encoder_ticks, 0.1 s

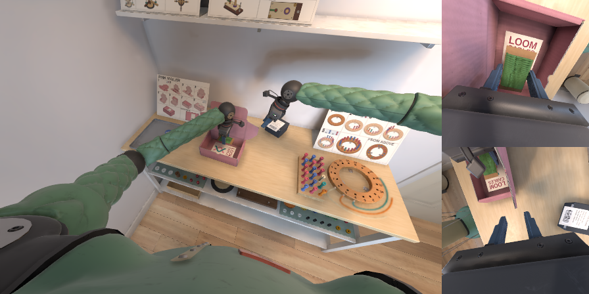R joints 85 46 -98 104 90 -60 -19, 780 -137 252, 7 34 -94, 97 -25 -2, 37. L joints 44 25 -55 96 49 -102 -51, 761 67 113, -1 0 -100, -97 25 1, 51. Torso joints 847. Head 8 50. Camera 142 8 800, 62 9 -78, 14 -99 0
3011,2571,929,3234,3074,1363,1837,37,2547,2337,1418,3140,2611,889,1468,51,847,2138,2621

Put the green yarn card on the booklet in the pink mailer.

3012,2570,929,3234,3074,1363,1839,37,2527,2320,1398,3102,2583,934,1460,38,847,2138,2620
